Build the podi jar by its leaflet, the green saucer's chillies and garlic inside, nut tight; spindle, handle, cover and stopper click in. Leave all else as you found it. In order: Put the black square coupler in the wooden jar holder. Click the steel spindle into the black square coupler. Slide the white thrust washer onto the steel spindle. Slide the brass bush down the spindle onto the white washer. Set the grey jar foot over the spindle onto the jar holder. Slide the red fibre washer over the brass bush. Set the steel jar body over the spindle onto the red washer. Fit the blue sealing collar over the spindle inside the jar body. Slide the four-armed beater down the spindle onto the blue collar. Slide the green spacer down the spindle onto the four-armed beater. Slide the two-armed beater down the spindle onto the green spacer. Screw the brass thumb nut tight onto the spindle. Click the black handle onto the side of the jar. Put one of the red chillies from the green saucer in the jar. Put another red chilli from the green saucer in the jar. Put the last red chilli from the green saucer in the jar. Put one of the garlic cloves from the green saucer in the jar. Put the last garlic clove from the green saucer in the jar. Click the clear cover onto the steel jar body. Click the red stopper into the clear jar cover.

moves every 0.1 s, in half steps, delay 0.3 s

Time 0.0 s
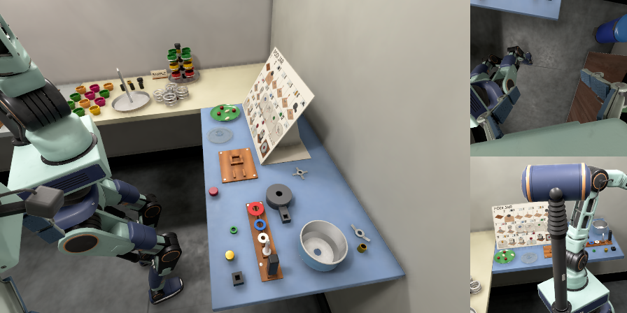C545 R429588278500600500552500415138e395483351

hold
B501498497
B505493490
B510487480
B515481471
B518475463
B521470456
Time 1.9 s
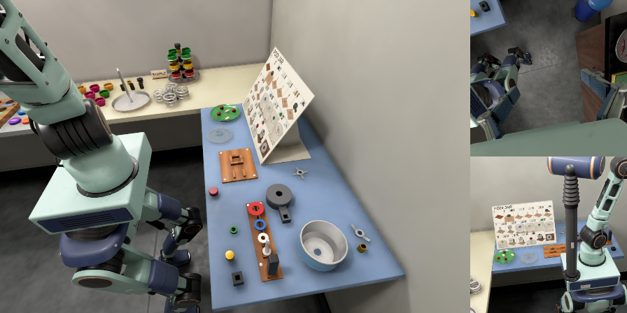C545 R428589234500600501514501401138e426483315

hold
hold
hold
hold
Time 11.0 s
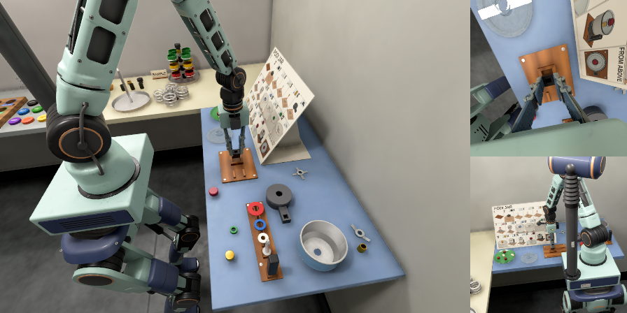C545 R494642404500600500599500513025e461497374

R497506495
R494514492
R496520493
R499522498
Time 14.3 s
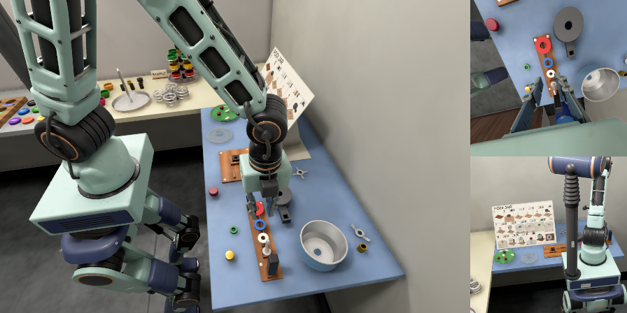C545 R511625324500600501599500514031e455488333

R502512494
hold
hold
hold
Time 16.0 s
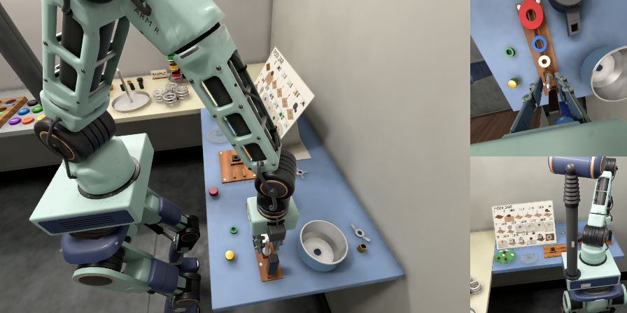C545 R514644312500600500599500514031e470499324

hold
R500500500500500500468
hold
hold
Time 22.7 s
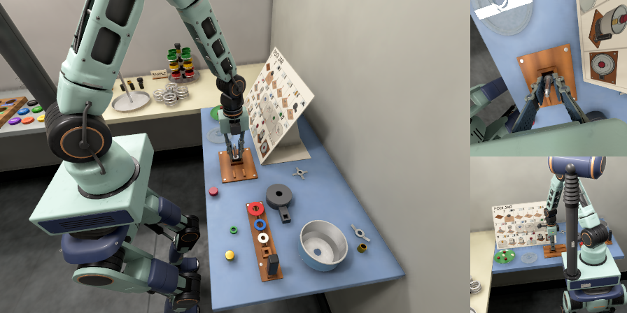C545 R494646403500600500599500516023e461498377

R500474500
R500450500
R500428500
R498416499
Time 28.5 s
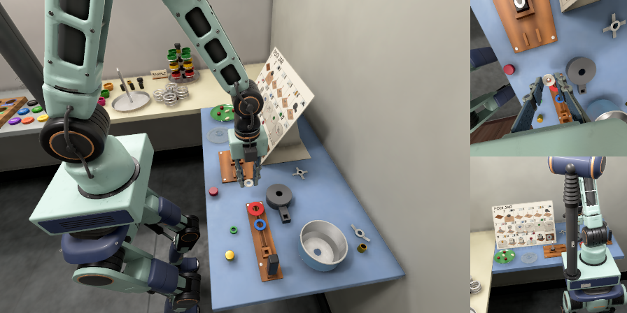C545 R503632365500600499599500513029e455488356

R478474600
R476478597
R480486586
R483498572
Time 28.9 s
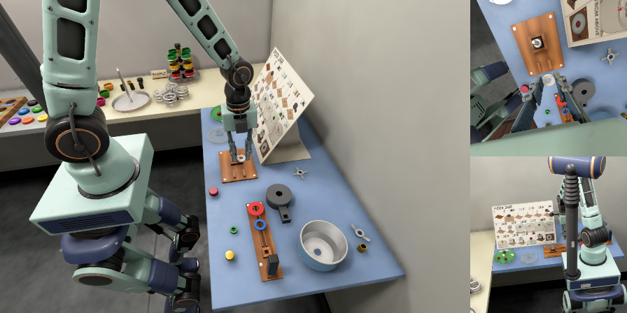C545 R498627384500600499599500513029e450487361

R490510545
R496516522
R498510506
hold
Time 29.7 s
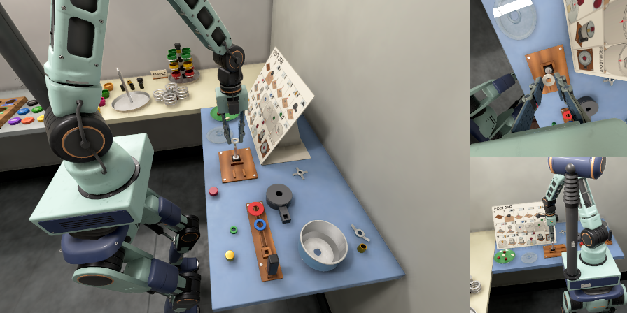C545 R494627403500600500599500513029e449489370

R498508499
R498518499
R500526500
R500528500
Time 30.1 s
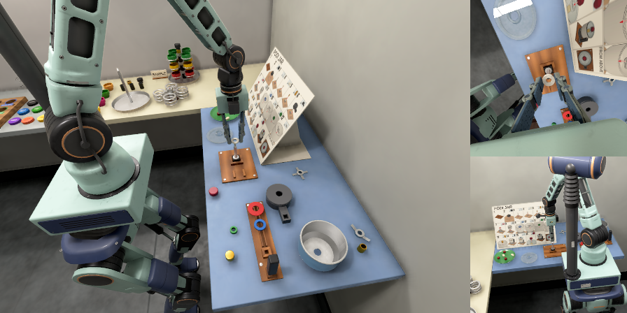C545 R494627403500600500599500514029e449489370

R500530500
R500534500
R500544500
R500550500e526526527
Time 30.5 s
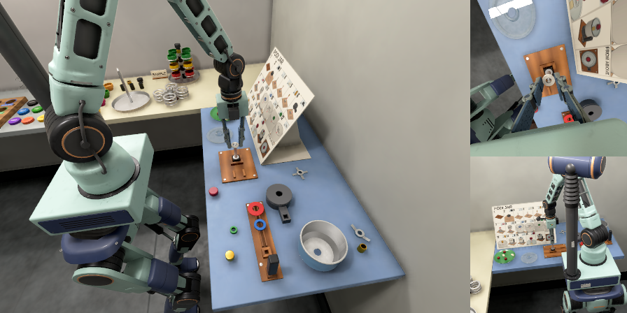C545 R493634403500600500599500514029e453492373

R500544500
R500532500
R502522501
R500514500500500500511
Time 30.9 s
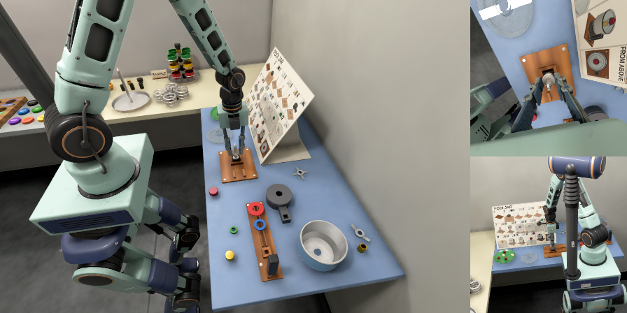C545 R493644403500600500599500514029e458497378

R500508500
hold
hold
hold
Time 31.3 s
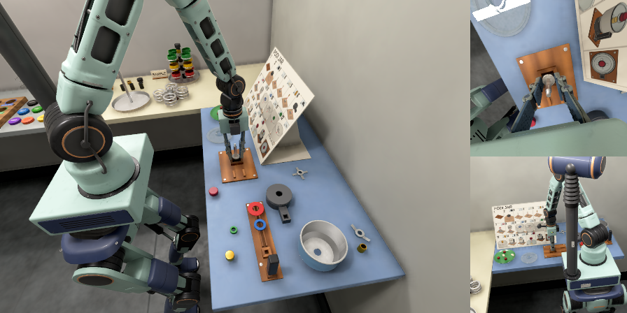C545 R493647403500600500599500514032e460499379

hold
R500488500
R500474500
R500452500
R500434500
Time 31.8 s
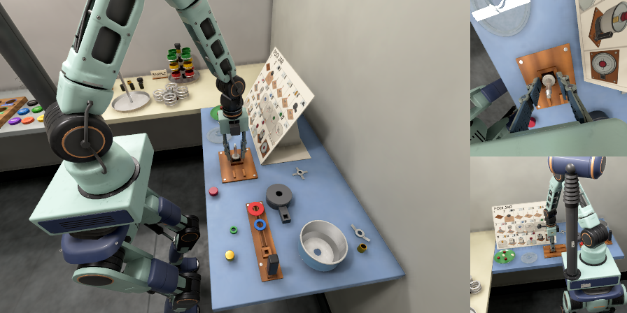C545 R493647403500600500599500514040e461499379

R500416500
R501412498
R506426493
R514448485500502500497
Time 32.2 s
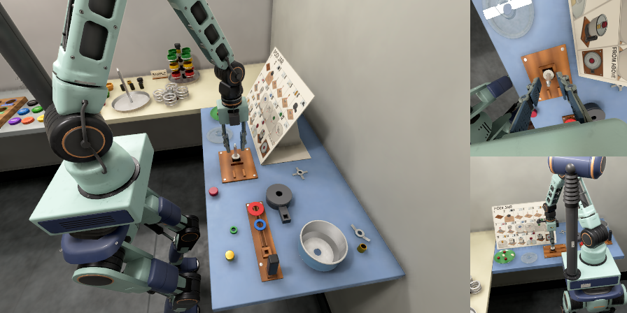C545 R494635403500600500599500514040e455493375

R536470466499504502500
R554488444499504502500
R568502431500506500500
R574510424500506500500
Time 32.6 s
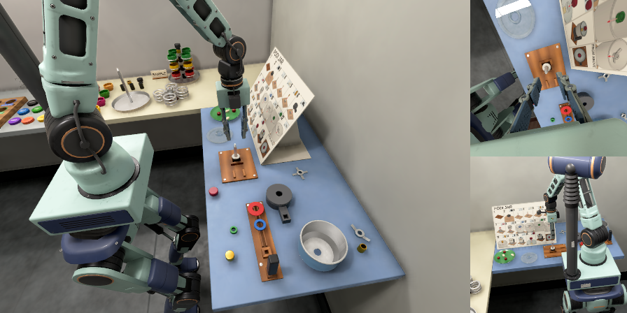C545 R497620399500600500599500512037e446486366

R574512424500506500500
R573512426500506500500e542520488
R574512424499506498500
R574514424499506498500
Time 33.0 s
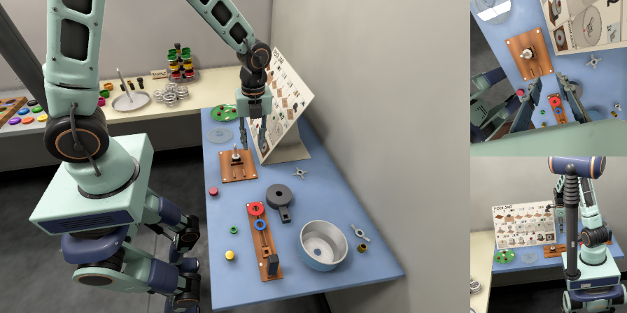C545 R513621383499600501600501508037e455489361

R574512422498506499500
R574512424500506500500
R574512424501506498500
R574512424499506498500
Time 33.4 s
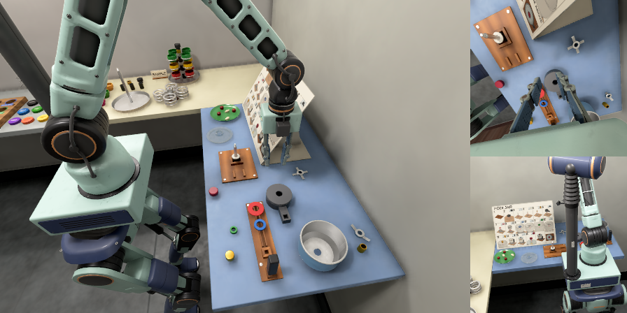C545 R529624366499600500600501503037e465495357

R574512424499506498500
R574514424501506498500
R574512424500508500500
R573512426498506499500
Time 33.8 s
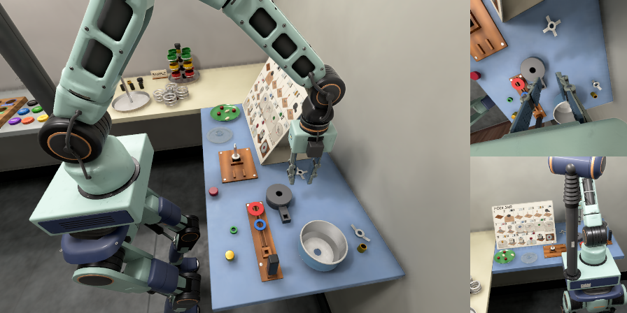C545 R544626351499600500600501499037e474500352

R573512426499506498500
R574514424499506498500
R574522424501506498500
R568530431501506498500
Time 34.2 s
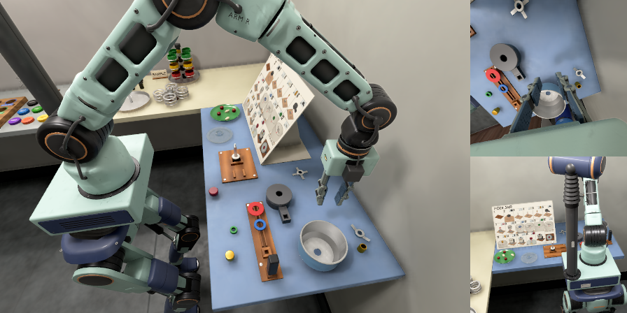C545 R562629333499600500600501494037e487514342

R557540442499506498500
R542546459499504498500
R525540478
R511528490499502498500
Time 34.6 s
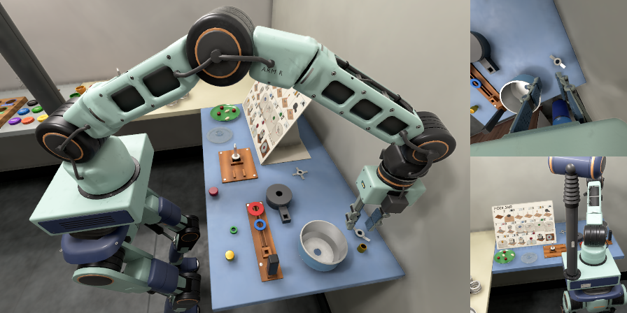C545 R575634319499600501599501490037e495528335

R502512501
hold
R502500501
hold
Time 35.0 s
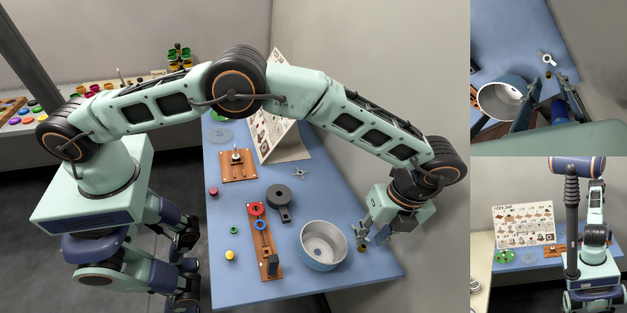C545 R579642314499600500599501488037e500540332

R500500500
R500500500
R499510498
R499524498
R499536498e507520504
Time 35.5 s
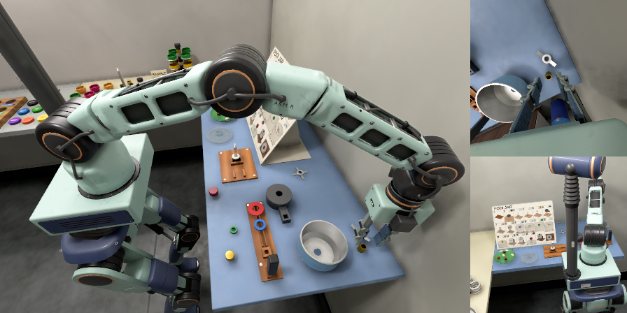C545 R580642314500600500599500488037e500540332

R501542498
R500534500
R501520498
R500510500
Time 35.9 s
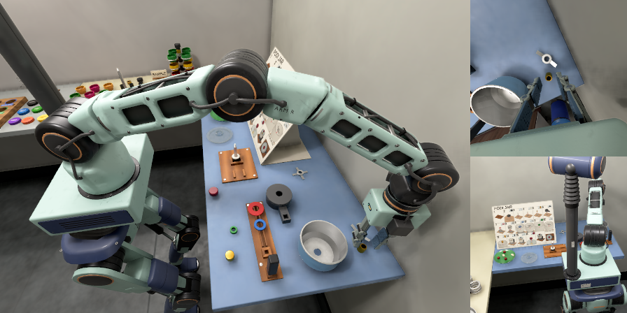C545 R579648314500600500599500488037e501544332

hold
hold
R500498500500500500475
hold
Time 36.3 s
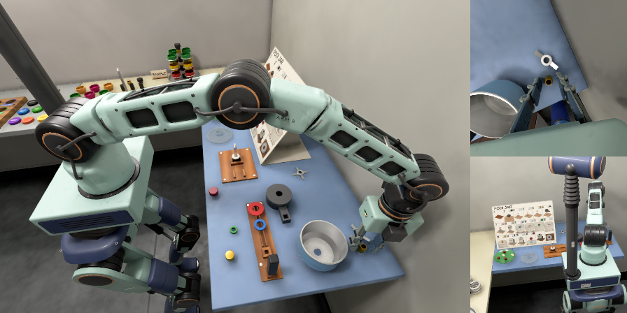C545 R579652314500600500599500488037e501546332

hold
hold
hold
hold
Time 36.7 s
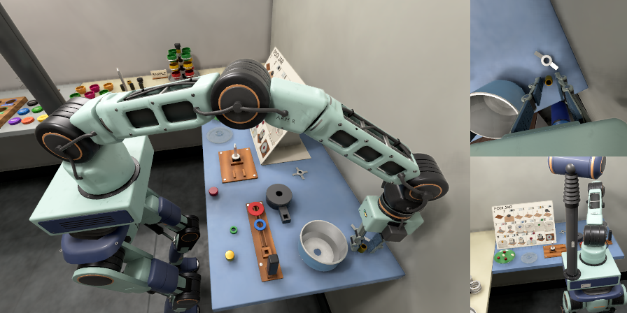C545 R579652314500600500599500488020e501545332

hold
hold
R500488500
R497476505
R485466527
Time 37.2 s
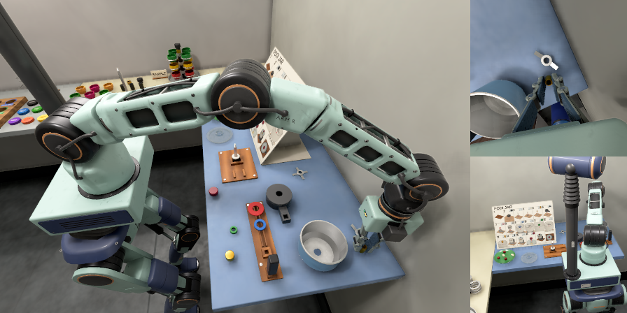C545 R579652314500600500599500488017e501545332

R470462550
R458464572
R448470588
R445476593
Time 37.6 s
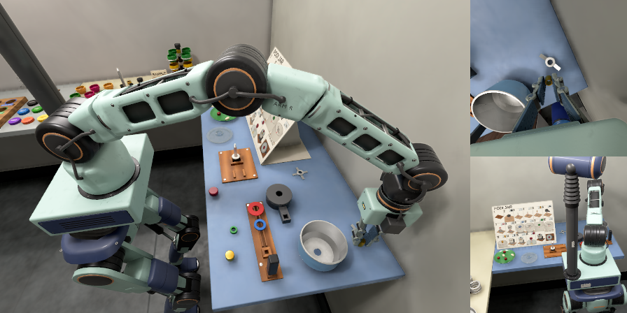C545 R576645320500600500599500488017e499536336

R443478592
R439478589
R437478589e460448549
R436478585e458452549
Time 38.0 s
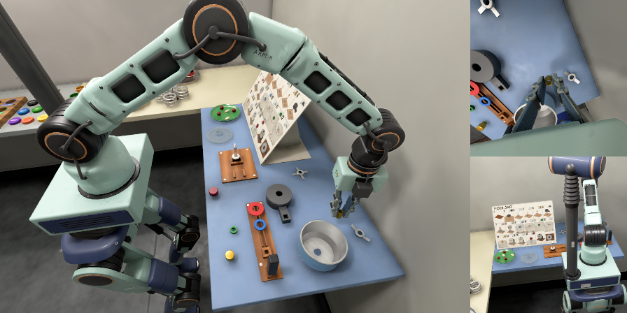C545 R564640339501600499599499488017e491520347

R432478586e455454544
R429478583e452456539
R428478578e450458534
R424478575e448460532
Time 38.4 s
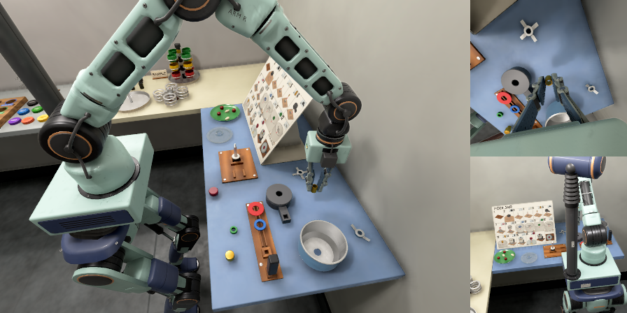C545 R550635359501600499599499488017e481509357

R421478572e447462527
R420478570502500501500e444464525
R416478567
R414478566
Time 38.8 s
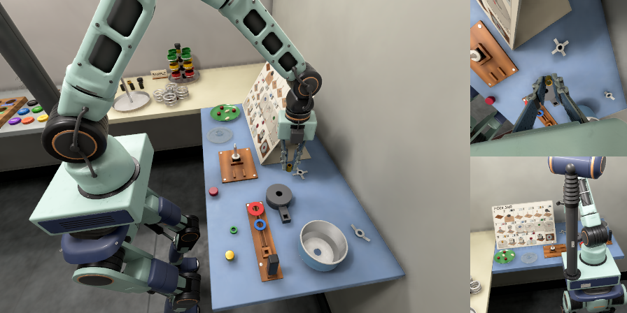C545 R533630376501600499599499488017e469499365

R413478562
R409480561
R412482558
R420490551
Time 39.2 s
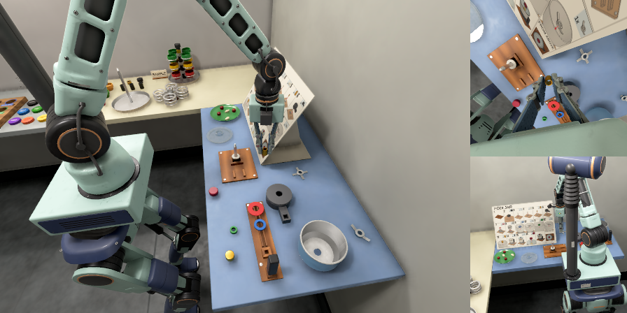C545 R514625390501600500599499488017e456492369

R433500542
R457512528
R480518513
R493514504
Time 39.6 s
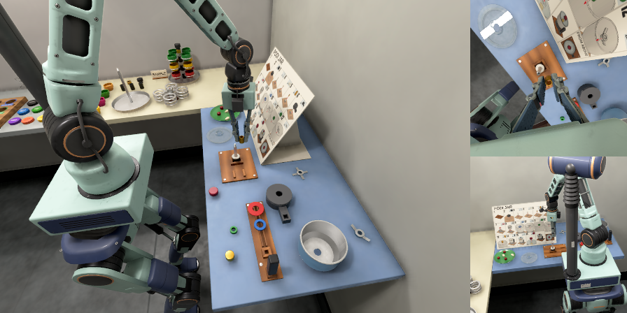C545 R496623401501600500599499488017e445488370

hold
hold
R501506498
R501516498
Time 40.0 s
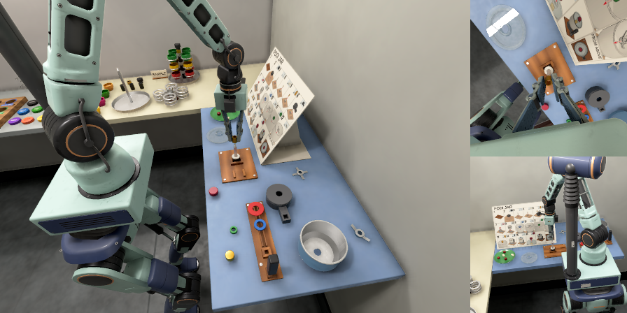C545 R494625403500600500599500488017e446488372

R500522500
R500526500
R500528500
R500532500
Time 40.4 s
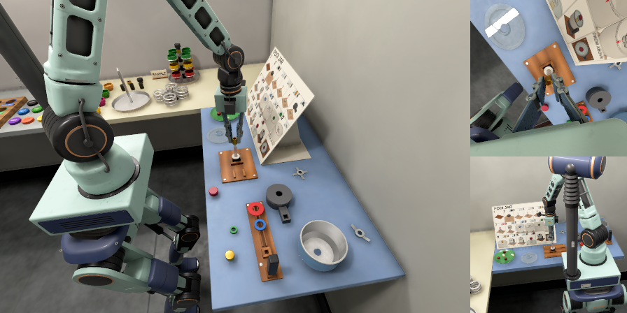C545 R494628403500600500599500488017e448489373

R499540502
R500544500
R500540500
R500528500
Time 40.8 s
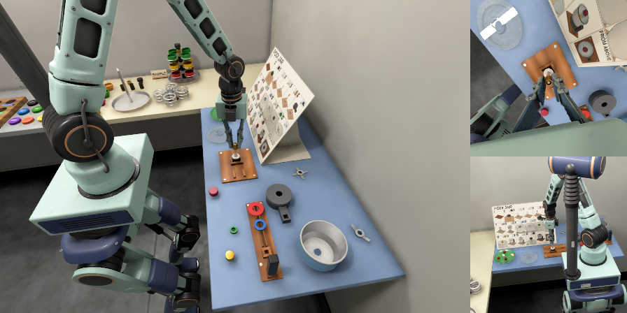C545 R494636403500600500599500488017e452493377

R500520500
R500514500500500500511
hold
hold
